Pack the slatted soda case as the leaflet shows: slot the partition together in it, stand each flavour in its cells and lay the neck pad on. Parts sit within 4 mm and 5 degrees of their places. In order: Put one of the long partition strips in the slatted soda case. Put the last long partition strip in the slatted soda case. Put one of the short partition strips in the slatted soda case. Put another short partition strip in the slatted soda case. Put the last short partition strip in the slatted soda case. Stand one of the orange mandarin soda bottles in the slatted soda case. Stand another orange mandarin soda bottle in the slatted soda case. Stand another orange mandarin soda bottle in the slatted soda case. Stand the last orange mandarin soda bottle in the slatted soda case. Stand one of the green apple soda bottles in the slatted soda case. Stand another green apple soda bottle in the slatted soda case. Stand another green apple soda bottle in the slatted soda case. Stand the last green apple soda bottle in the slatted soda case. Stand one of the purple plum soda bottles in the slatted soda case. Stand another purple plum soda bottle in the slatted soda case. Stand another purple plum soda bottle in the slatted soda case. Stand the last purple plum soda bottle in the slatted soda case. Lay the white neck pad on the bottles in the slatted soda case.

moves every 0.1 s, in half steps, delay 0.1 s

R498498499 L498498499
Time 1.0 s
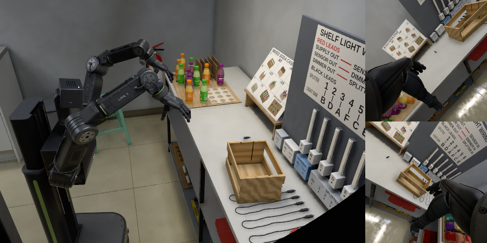C532 R492657511500600500600500503081t513490603i518589604m503590605r489590602l476588586e409650483 L472668625500600500400500496080t513510603i518411604m503410605r489410602l476412586e384656646

R498496499 L498496499
R498490499e502492501 L498490499e503490500
R497482497e501480498 L497480497e500480500
R497470497e500468497 L497468497e500468500
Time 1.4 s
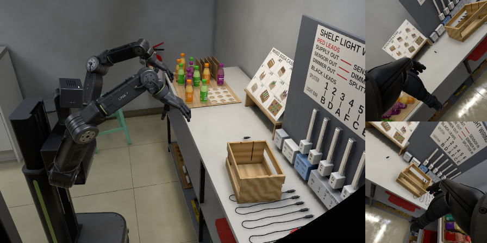C532 R492655511500600500600500503081t513490603i518589604m503590605r489590602l476588586e409648484 L472667625500600500400500496080t513510603i518411604m503410605r489410602l476412586e384654646

R496458499e501460498 L496458499e502460501
R497448500e503452503 L497448500e503452500
R498438499e505448507 L498440499e505446497
R498434499e506446512 L498434499e505442494
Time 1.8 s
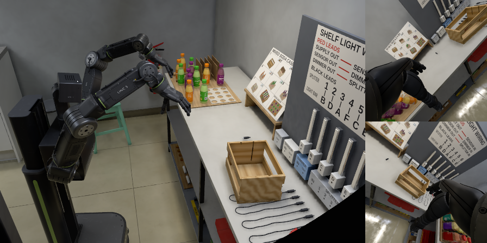C532 R492647511500600500600500503081t513490603i518589604m503590605r489590602l476588586e409641484 L472659625500600500400500496080t513510603i518411604m503410605r489410602l476412586e384647646

R497434497e503446512 L497434497e505442494
R497440497e502446507 L497440497e503446497
R497444497e502448501 L498444499e503446500
R498446499e503448500 L498446499e503446500
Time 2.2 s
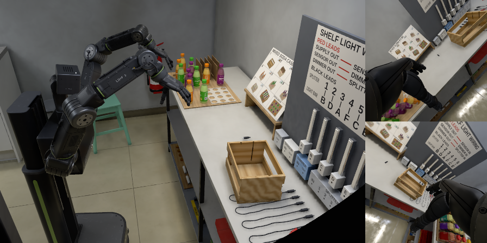C532 R492636511500600500600500504081t513490603i518589604m503590605r489590602l476588586e409631485 L472648625500600500400500496080t513510603i518411604m503410605r489410602l476412586e384637645

R498446499e502446501 L498444499e503446500
R498444499e502446504 L497442497e501446498
R496446499e503448500 L497444497e501446498
R496448499e503450497 L496448499e500448500
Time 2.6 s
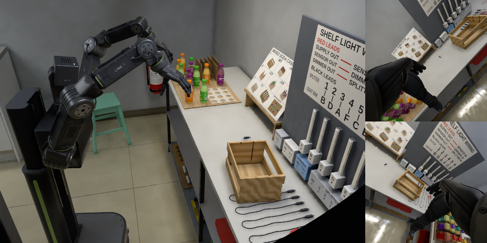C532 R492627511500600500600500503081t513490603i518589604m503590605r489590602l476588586e409622485 L472639625500600500400500496080t513510603i518411604m503410605r489410602l476412586e384627645

R497448497e503450500 L498448499e503448500
R497448497e503450500 L498448499e503448500
R498446499e502448504 L498446499e504448498
R498448499e503450500 L498448499e503448500
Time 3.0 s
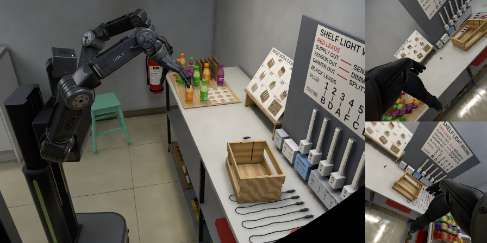C532 R492618511500600500600500503081t513490603i518589604m503590605r489590602l476588586e409613485 L472630625500600500400500496080t513510603i518411604m503410605r489410602l476412586e384618645

R497446497e503448503 L496446499e503448500
R497446497e502448501 L497446497e503448500
R497446497e502448501 L497444497e501446498
R496446499e503448500 L498446499e501446498
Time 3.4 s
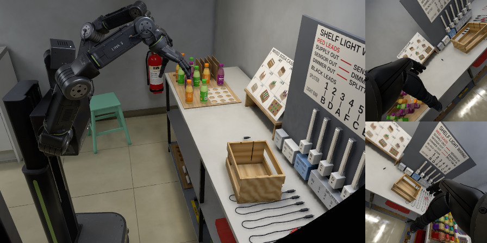C532 R492609511500600500600500503081t513490603i518589604m503590605r489590602l476588586e409604485 L472621625500600500400500496080t513510603i518411604m503410605r489410602l476412586e384609645

R496446499e503448500 L498446499e501446498
R497446497e503448500 L497446497e503448500
R498446499e503448503 L497444497e503448500
R498448499e503450500 L496446499e502448501
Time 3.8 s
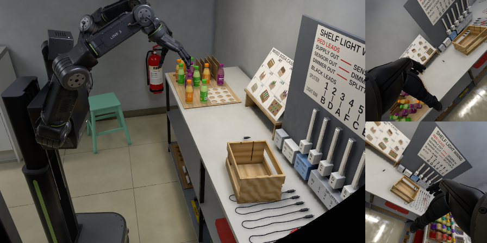C532 R492600511500600500600500503081t513490603i518589604m503590605r489590602l476588586e409594485 L472612625500600500400500496080t513510603i518411604m503410605r489410602l476412586e384600645

R498448499e503450500 L497446500e503448500
R497450497e505450494 L497450500e502448501
R497456497e500448490 L497458497e499450504
R497468497e498458490 L497468497e499460504
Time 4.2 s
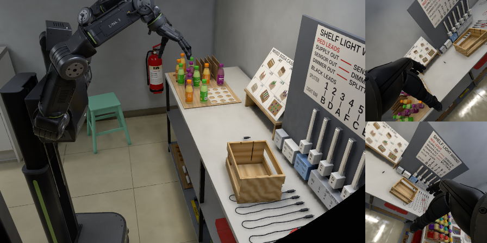C532 R492592511500600500600500503081t513490603i518589604m503590605r489590602l476588586e409585484 L472603625500600500400500496080t513510603i518411604m503410605r489410602l476412586e384591645

R496480499e499472494 L497478497e500474503
hold
hold
hold
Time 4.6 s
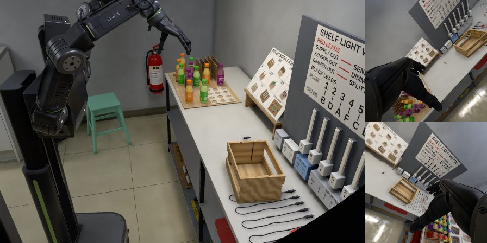C532 R492589511500600500600500503081t513490603i518589604m503590605r489590602l476588586e409582483 L472601625500600500400500496080t513510603i518411604m503410605r489410602l476412586e384588646

hold
L495498509501498498500
L486502543500494497500
L472510596499488494500e464524538
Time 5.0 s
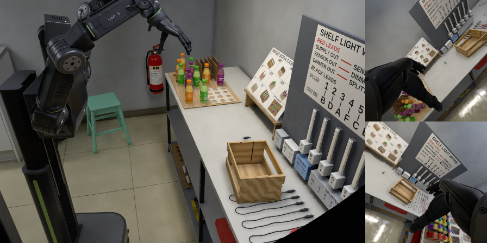C532 R492589511500600500600500503081t513490603i518589604m503590605r489590602l476588586e409582483 L472601627500600500400500495080t513510603i518411604m503410605r489410602l476412586e383589647

L456526654501482493500e443544562
L439554700498478493500e426570582
L430596721497478495500e422602597
R497498500 L432646712493484499500e429632602
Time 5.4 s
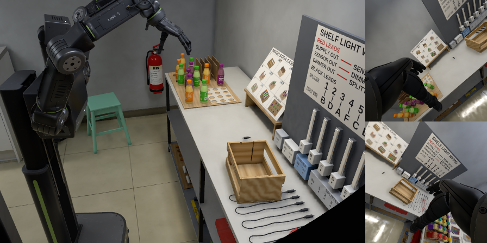C532 R492589511500600500600500504081t513490603i518589604m503590605r489590602l476588586e409582483 L463609657505600498401505484080t513510603i518411604m503410605r489410602l476412586e371600660

L449696675493496505500e451660596
L481728610492510509500e482676583
L520740536494528511500e520682565
L554724464498542509500e552670544
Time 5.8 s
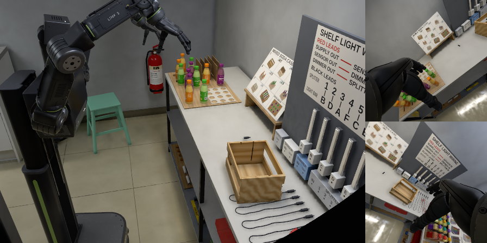C532 R492589512500600500600500504081t513490603i518589604m503590605r489590602l476588586e409582483 L458645681502600492401501486080t513510603i518411604m503410605r489410602l476412586e365629675

L577692408505552507500e579650523
L584650373509556502500e593626508
L578608365512554497500e593596496
L562568378511544493500e578564489
